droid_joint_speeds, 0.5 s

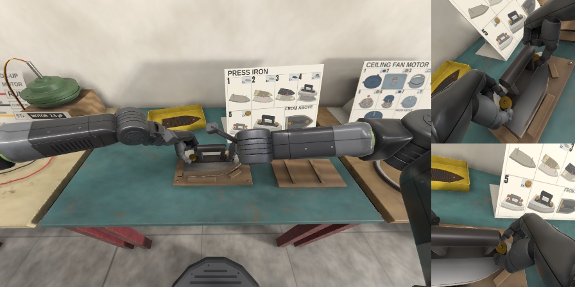R joints 104 32 -98 122 -130 85 -59, 491 -52 70, 10 27 -96, 93 -36 0, 13, tips 14 27 125, 15 66 126, 7 44 64, -10 43 57, -22 41 52. L joints 108 50 -103 115 81 -43 43, 483 86 70, -16 -24 -96, -85 53 1, 12, tips 16 -29 124, 15 -68 125, 7 -45 63, -10 -43 56, -22 -41 51. Torso joints 180. Base. Head 0 37. Camera 164 1 481, 68 0 -73, 0 -100 0

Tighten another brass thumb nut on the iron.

[0.02, 0.33, -0.03, -0.37, 1.00, -1.21, -2.36, 0.83, 0.000, -0.002, 0.000, 0.000, 0.003, 0.000, -0.001, -0.003, 0.017, 0.000, -0.004, 0.011, 0.000, -0.002, 0.011, -0.14, -0.32, 0.19, 0.37, -0.97, -1.27, 2.24, 0.87, 0.000, 0.000, 0.000, 0.000, 0.000, 0.000, 0.000, 0.001, 0.005, 0.000, 0.001, 0.004, -0.001, 0.000, 0.002, -0.001, 0.000, 0.000, 0.000, 0.00, 0.00]
